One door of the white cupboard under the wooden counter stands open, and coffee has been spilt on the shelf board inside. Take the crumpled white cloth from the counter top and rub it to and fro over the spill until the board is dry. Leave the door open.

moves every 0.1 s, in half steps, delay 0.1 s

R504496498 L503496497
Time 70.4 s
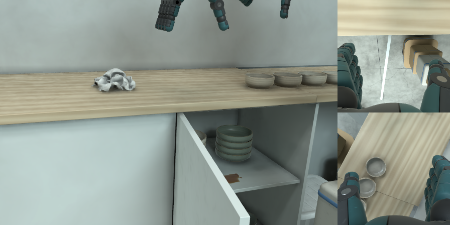C517 R592496594457590495431471566157t500404681i543593684m514593684r486593684l457593684e667480542 L521513510500600501594500533156t500597680i543407683m514407683r486407683l457407683e516478433

R503492503 L483502512503500503500
R500486508 L454514534510500507500
R499482513 L434522547513500509500
R500482514 L428524550515500511500
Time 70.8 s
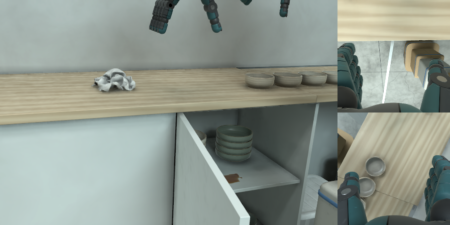C517 R592495595457590495431471566157t500404681i543593684m514593684r486593684l457593684e667479543 L515515515497600505594501533156t500597680i543407683m514407683r486407683l457407683e517479434

R500482514 L430524552515500511500
R500482511 L428522550516500512500
R500482511 L428522550516500512500
R502480513 L428522550516500512500
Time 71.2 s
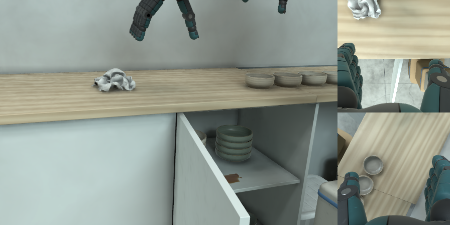C517 R591492599457590495431471566157t500404681i543593684m514593684r486593684l457593684e667474546 L498521527491599515594504533156t500597680i543407683m514407683r486407683l457407683e519482439

R500482514 L430522552516498512500
R500482514 L430522552515498514500
R500482511 L428522550516500515500
R500480511 L428522550517500514500
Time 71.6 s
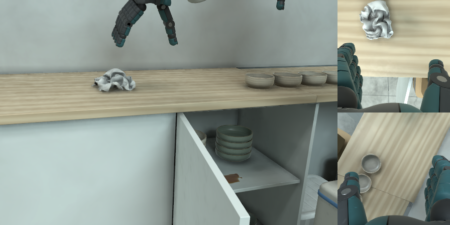C517 R590488602457590495431471566157t500404681i543593684m514593684r486593684l457593684e666469549 L482527539484596524594507533156t500597680i543407683m514407683r486407683l457407683e520484445

R500482511 L428522550516498512500
R500482514 L430522552516498512500
R500482514 L430522552515500514500
R502480513 L430522552515500514500
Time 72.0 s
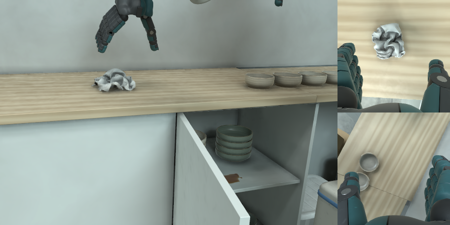C517 R589485606457590495431471566157t500404681i543593684m514593684r486593684l457593684e666464551 L466533550478591534594510534156t500597680i543407683m514407683r486407683l457407683e522484454

R499474518 L436518547515498514500
R495466528 L450514536513498512500
R499468524 L470506521
R503482508 L489498506
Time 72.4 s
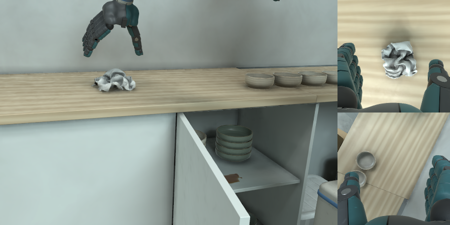C517 R588480611457590494431471566157t500404681i543593684m514593684r486593684l457593684e665455554 L452538560472587541593513535156t500597680i543407683m514407683r486407683l457407683e524481465

hold
L505494494503500503500
hold
hold
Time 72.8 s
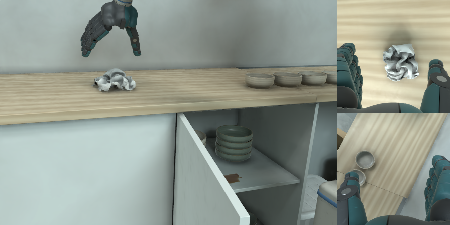C517 R588479612457590495431471566157t500404681i543593684m514593684r486593684l457593684e665452555 L452538560471586542593514535156t500597680i543407683m514407683r486407683l457407683e524481466

L504510507503496503500
L506534517507490504500
L508552521509488505500
L508558515506490505500
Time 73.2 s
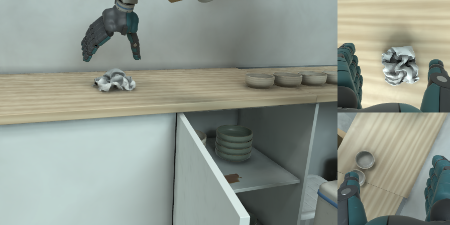C517 R588479612457590495431471566157t500404681i543593684m514593684r486593684l457593684e665452555 L452543563468584544591515539156t500597680i543407683m514407683r486407683l457407683e526483468

L509560508504494504500
L507558501
L506550497
L505536494
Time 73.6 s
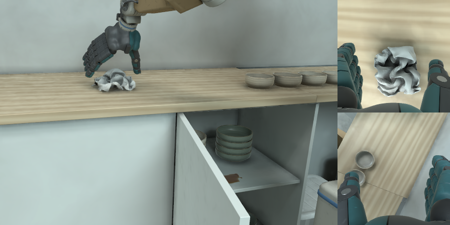C517 R588479612457590495431471566157t500404681i543593684m514593684r486593684l457593684e665453555 L452557566465582545589515543156t500597680i543407683m514407683r486407683l457407683e530485473

L508520494
L508502494
hold
hold
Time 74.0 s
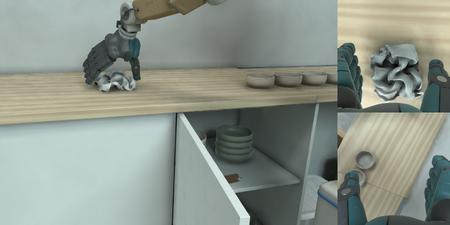C517 R588479612457590495431471566157t500404681i543593684m514593684r486593684l457593684e665453555 L452562566464582545589515543156t500597680i543407683m514407683r486407683l457407683e532484477

hold
L510494493501500501500
L511498491
L511502491
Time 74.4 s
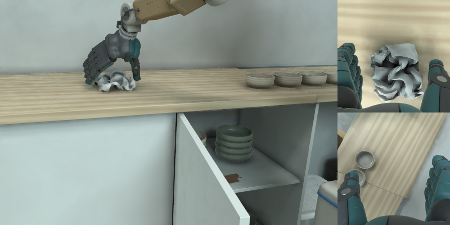C517 R588479612457590495431471566157t500404681i543593684m514593684r486593684l457593684e665452555 L452563565464582545589516543156t500597680i543407683m514407683r486407683l457407683e532485477

L510502493
L510502495
L510502493
L510502493
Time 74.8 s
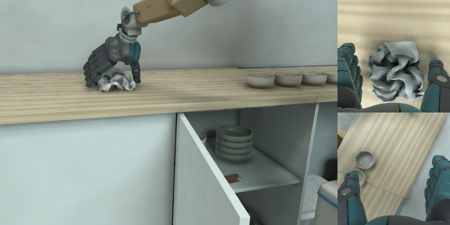C517 R588479612457590495431471566157t500404681i543593684m514593684r486593684l457593684e665452555 L452565565464582545589515543156t500597680i543407683m514407683r486407683l457407683e532485477

L510502493
L510500495
L511500494
L511488491501500501500
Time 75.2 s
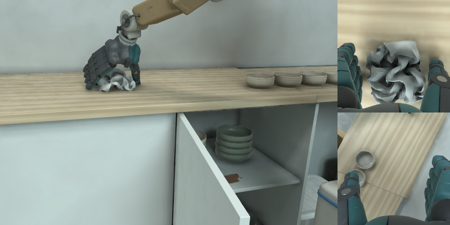C517 R588479612457590495431471566157t500404681i543593684m514593684r486593684l457593684e665453555 L452567566465582546589515542156t500597680i543407683m514407683r486407683l457407683e533482481

hold
hold
hold
R508496494 L512490493
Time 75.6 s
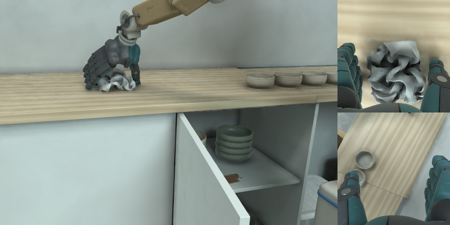C517 R588479612457590495431471566157t500404681i543593684m514593684r486593684l457593684e665452555 L451567566464581546589515543156t500597680i543407683m514407683r486407683l457407683e533483480

hold
Lt500498500i500502500m500502500r500502500l500502500
L512482490497500500500t500492500i500507500m500507500r500507500l500507500
L515472487t500488500i500512500m500512500r500512500l500512500
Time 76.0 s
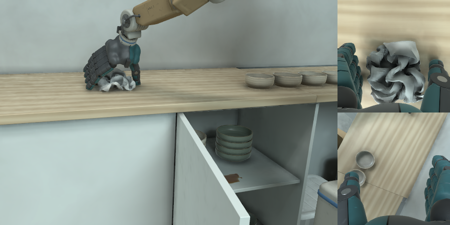C517 R588479612457590495431471566157t500404681i543593684m514593684r486593684l457593684e665453555 L452567566464581546589515543156t500596680i543408684m514408684r486408684l457408684e533483480

L514474488t500488500i500512500m500512500r500512500l500512500
L510486490499500501500t500489500i500511500m500511500r500511500l500511500
R504496496 L508490494t500490500i500511500m500511500r500511500l500511500
Lt500490500i500511500m500511500r500511500l500511500
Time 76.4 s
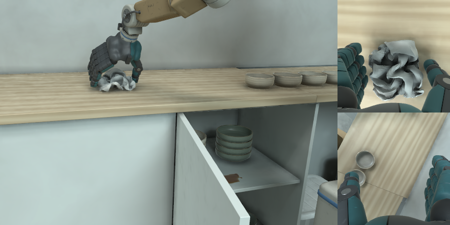C517 R588479612457590495431471566157t500404681i543593684m514593684r486593684l457593684e665453555 L452564565464582544589516542134t500583681i543422684m514422684r486422684l457422684e532486476

Lt500490500i500511500m500511500r500511500l500511500
Lt500497500i500511500m500511500r500511500l500499500
Lt500503500i500512500m500512500r500498500
Lt500503500i500512500m500512500
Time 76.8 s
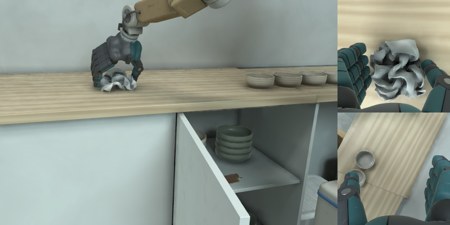C517 R588479612457590495431471566157t500404681i543593684m514593684r486593684l457593684e665453555 L453564565464582544589516542121t500578680i543431684m514431684r486431684l457431684e532486476

hold
Li500511500m500511500
hold
Li500511500m500511500
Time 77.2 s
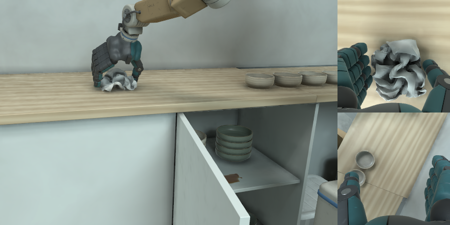C517 R588479612457590495431471566157t500404681i543593684m514593684r486593684l457593684e665453555 L453564565464582544589517542122t500581680i543433684m514433684r486433684l457433684e532486476

hold
hold
Lt500496501i500500499m500500499r500500499l500500499
Lt500492502i500502500m500502500r500502500l500502500
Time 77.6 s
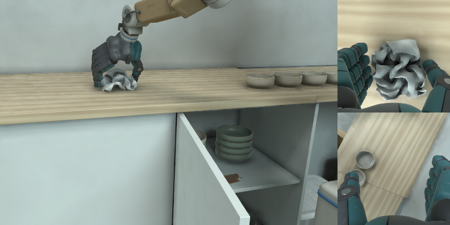C517 R588479612457590495431471566157t500404681i543593684m514593684r486593684l457593684e665453555 L453564565464582544589517542122t500581680i543434684m514434684r486433684l457433684e532486476

Lt500487502i500503500m500503500r500503500l500503500
Lr500504500l500504500
Li500505500m500505500r500505500l500505500
Lt500490501r500507500l500507500
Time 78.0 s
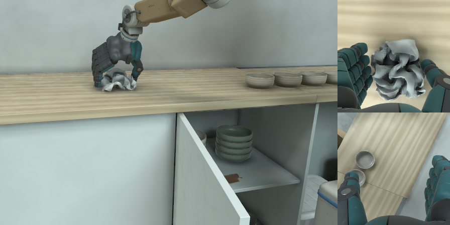C517 R588479612457590495431471566157t500404681i543593684m514593684r486593684l457593684e665453555 L453564565464582544589516542117t500577681i543434684m514434684r486434684l457434684e532486476

Li500506500m500506500
Lt500490501r500507500l500507500
Lt500490501i500506500m500506500r500507500l500507500
hold
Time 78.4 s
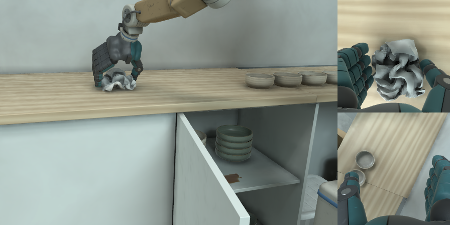C517 R588479612457590495431471566157t500404681i543593684m514593684r486593684l457593684e665453555 L453564565464582544589517542112t500574681i543436683m514436683r486436683l457436683e532486476

L508486494
L508468488t500491501i500505501m500505501r500507501l500507501
L514450483i500505501m500505501
L526438475500504500500i500505500m500505500
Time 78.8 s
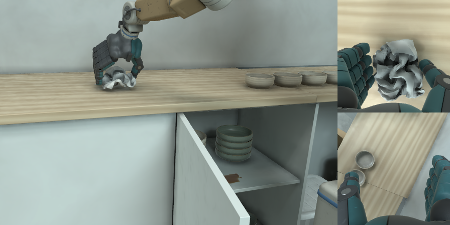C517 R588479612457590495431471566157t500404681i543593684m514593684r486593684l457593684e665453555 L453561564464582544589517542108t500573681i543439684m514439684r486439684l457439684e532488473

L539436470500508500500r500505500l500505500
L560450465499516499500t500492501
L582470462497524497500
L595484463497528497500t500491500i500503500m500503500r500504500l500504500
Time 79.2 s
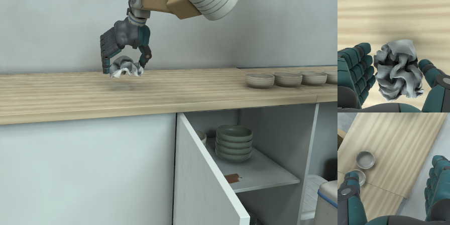C517 R588479612457590495431471566157t500404681i543593684m514593684r486593684l457593684e665453555 L463550557467582546592517535104t500571681i543441684m514441684r486441684l457441684e530493457

L596490464498528496500
L596492464498528496500
L596492461497528497500t500493500i500505500m500505500r500506500l500506500
L596492461497528497500
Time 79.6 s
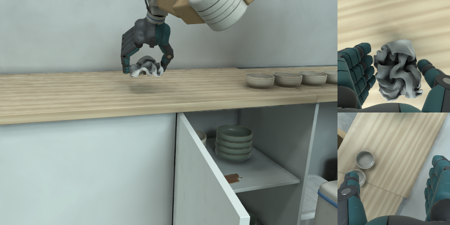C517 R588479612457590495431471566157t500404681i543593684m514593684r486593684l457593684e665452555 L484549550477583550597517515101t500568681i543441684m514441684r486441684l457441684e531498441

L596492464497528497500t500493500i500505500m500505500r500507500l500507500
L596492464497528497500
L596492464497530497500t500492501i500505500m500505500r500506500l500506500
L598492463497530497500
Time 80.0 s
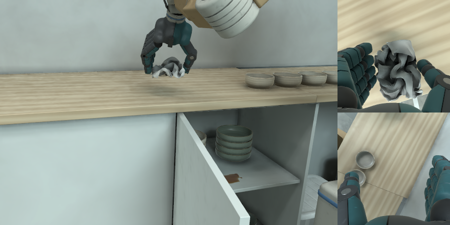C517 R588479612457590495431471566157t500404681i543593684m514593684r486593684l457593684e665452555 L504548542487585552598517495098t500568680i543444684m514444684r486444684l457444684e535501429

L596492464497528497500t500491501i500505500m500505500l500506500
L596494464496526496500
L598496463496526496500
L598500463497524497500
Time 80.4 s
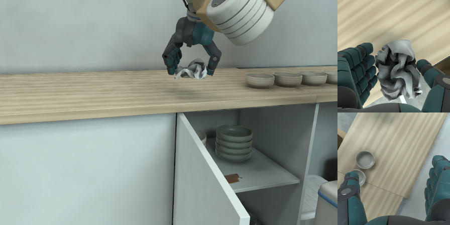C517 R588479612457590495431471566157t500404681i543593684m514593684r486593684l457593684e665452555 L525547535498586551596516476094t500566681i543446684m514446684r486446684l457446684e539504420

L598502463497522497500t500492500m500504500r500505500
L596504461497522497500
L596506461497520497500
L595510457497520497500t500492500i500504500m500504500r500505500l500505500
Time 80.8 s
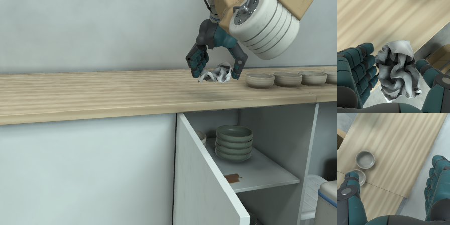C517 R588479612457590495431471566157t500404681i543593684m514593684r486593684l457593684e665452555 L545549526507587549591515461092t500565681i543447684m514447684r486447684l457447684e550510414

L590516453500518497500
L575530444503514497500
L557546436503508497500t500492499i500505499m500505499r500506499l500506499
L540564436504504496500
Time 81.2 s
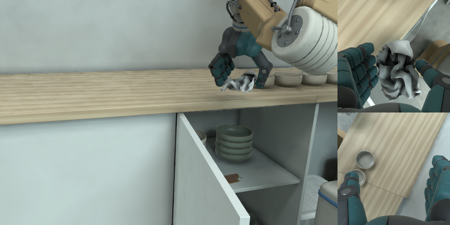C517 R588479612457590495431471566157t500404681i543593684m514593684r486593684l457593684e665452555 L562555516513586549586515451089t500563681i543448684m514448684r486448684l457448684e568516406

L531574444506502497500t500491500
L523584461508500497500
L518592481508498497500
L514582494506498497500
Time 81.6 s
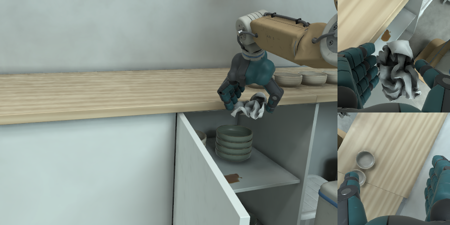C517 R588479612457590495431471566157t500404681i543593684m514593684r486593684l457593684e664451555 L568572506516584553585515450086t500562680i543450683m514450683r486450683l457450683e585515393

L510562501504500498500t500490500i500505500m500505500r500506500l500506500
L504536501
hold
hold
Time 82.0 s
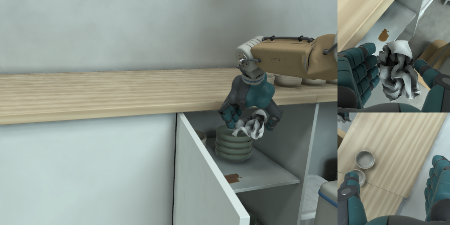C517 R588479612457590495431471566157t500404681i543593684m514593684r486593684l457593684e664451555 L569584506517582555586515451083t500561680i543451683m514451683r486451683l457451683e592516394

L503496497
hold
Lt500493500r500503500l500503500
Lt500495500i500502500m500502500l500502500
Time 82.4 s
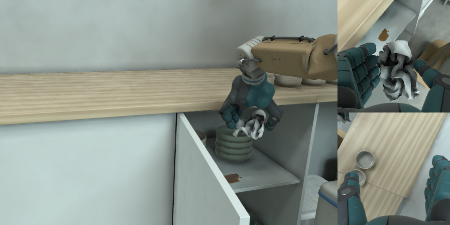C517 R588479612457590495431471566157t500404681i543593684m514593684r486593684l457593684e664451555 L569584506517582555586515451081t500560680i543452683m514452683r486452683l457452683e592516394

L504494498t500496500r500502500
Lt500497500i500501500m500501500l500501500
Lt500498500
Lr500501500
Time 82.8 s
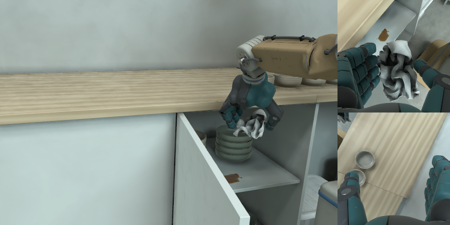C517 R588479612457590495431471566157t500404681i543593684m514593684r486593684l457593684e664451555 L569584506517582555586515451081t500560680i543452684m514452684r486452684l457452684e592516394

L501496499
R504498496
R504504496e497498500 L501504499e496510504
R504514496e497506500 L503514500e497520506
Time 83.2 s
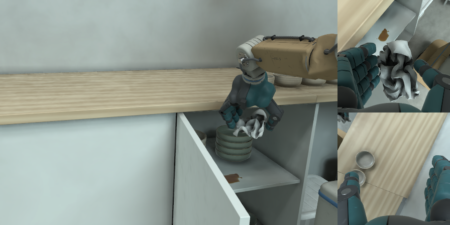C517 R588479612457590495431471566157t500404681i543593684m514593684r486593684l457593684e664451555 L569584506517582555586515451082t500560680i543452684m514452684r486452684l457452684e592516394

R504526498e496516502 L504524498e497530506
R504532498e496524502 L503532500e496538504
R506540497e497534500 L501540499t500497500r500502500l500502500e496544504
R504548496e497540500 L501548499e496546507
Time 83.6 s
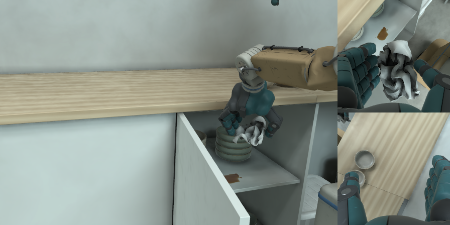C517 R588486612457590495431471566157t500404681i543593684m514593684r486593684l457593684e664457555 L569591506517582555586515451082t500560680i543452684m514452684r486452684l457452684e592521394

R504548496e497538500 L501546499t500495500i500503500m500503500r500503500l500503500e497546506
R503544497e497536500 L501544499e497544506
R503538497e496532502 L503538500e497544506
R504538496e496532502 L503538500e497544506
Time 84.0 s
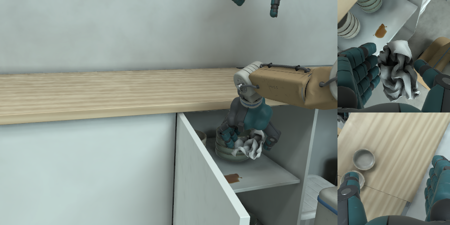C517 R588497612457590495431471566157t500404681i543593684m514593684r486593684l457593684e665467555 L569602506517582555586515451081t500560680i543453684m514453684r486453684l457453684e592531395

R504536496e496530502 L501536499e496542504
R506534497e496530502 L501534499l500502500e496542504
R504536498e497530503 L501536499t500496500e496542504
R504536498e496532502 L501538499i500502500m500502500r500502500l500501500e496542504
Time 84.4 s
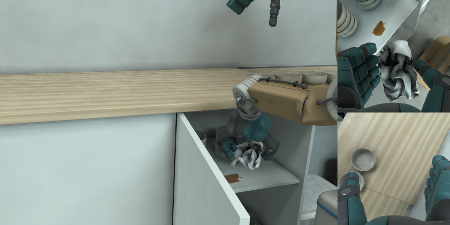C517 R588505612457590495431471566157t500404681i543593684m514593684r486593684l457593684e664476555 L569610506517582555586516451081t500560680i543453684m514453684r486453684l457453684e592539395

R503540497e496534502 L501540499t500497500i500501500m500501500r500501500e496542504
R504536496e496532502 L503536500e496542504
R504536496e497532503 L504534498e496542504
R504536498e497532503 L501534499e496542504
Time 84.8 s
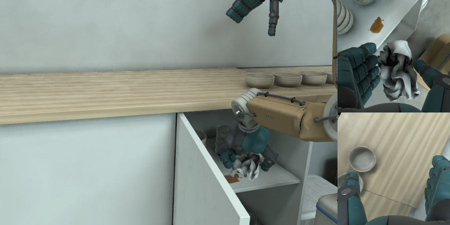C517 R588514612457590495431471566157t500404681i543593684m514593684r486593684l457593684e664486555 L569619506517582555586515451081t500560680i543453684m514453684r486453684l457453684e592548395

R504538498e497534503 L501538499e496542504
R503538497e497534503 L501538499e496542504
R504536496e497534503 L501538499e496542504
R504538496e497534503 L501538499e496542504
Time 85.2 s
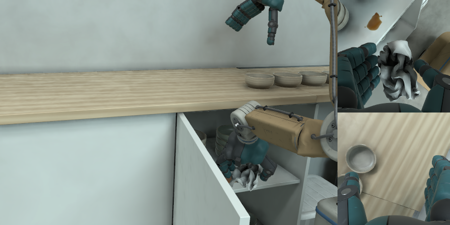C517 R588523612457590495431471566157t500404681i543593684m514593684r486593684l457593684e664495555 L569628506517582555586515451081t500560680i543453684m514453684r486453684l457453684e592557395

R503536497e497534503 L503536500e496542504
R503536497e497534503 L503536500e496542504
R503536497e497534503 L501536499e496542504
R504534498e496534504 L501534499e494540503
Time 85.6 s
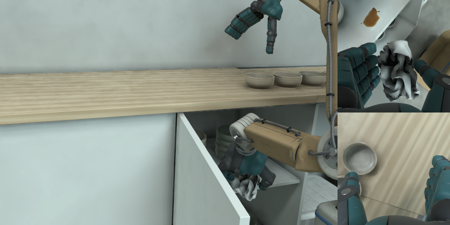C517 R588532612457590495431471566157t500404681i543593684m514593684r486593684l457593684e664504556 L570637506517582555586515451081t500560680i543453684m514453684r486453684l457453684e592565395

R506528497e497530506 L501528499e493540502
R506516497e497522506 L501518499e493534502
R503506497 L501508499e494520503
hold
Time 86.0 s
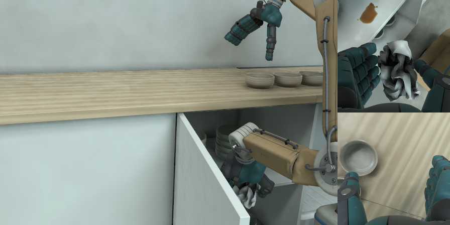C517 R588538612457590495431471566157t500404681i543593684m514593684r486593684l457593684e664513556 L569642506517582555586515451082t500560680i543453684m514453684r486453684l457453684e592573394

hold
hold
L501498501
hold
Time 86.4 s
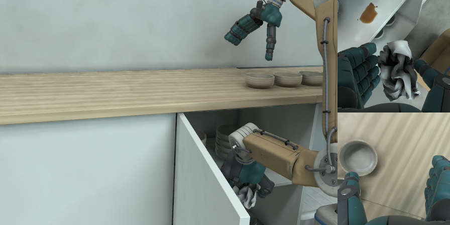C517 R588538612457590495431471566157t500404681i543593684m514593684r486593684l457593684e664513557 L569642505517582555586515451082t500560680i543453684m514453684r486453684l457453684e591573394

L496502521503502500500t500495501i500502500m500502500r500503500l500503500
L488512560504504501500t500492500i500503499m500503499
L480518588504508501500
L481518597504508498500i500504500m500504500r500504500l500504500
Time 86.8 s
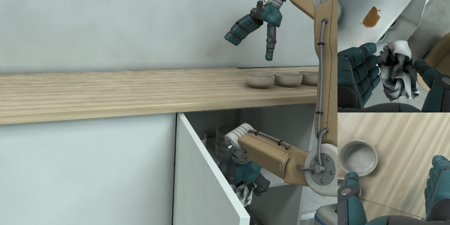C517 R588538612457590495431471566157t500404681i543593684m514593684r486593684l457593684e664513557 L568644514518581556585517449081t500560680i543453684m514453684r486453684l457453684e589576399

L479518595504508498500
L479516595506508500500
L478518594504506501500
L479520595501504501500
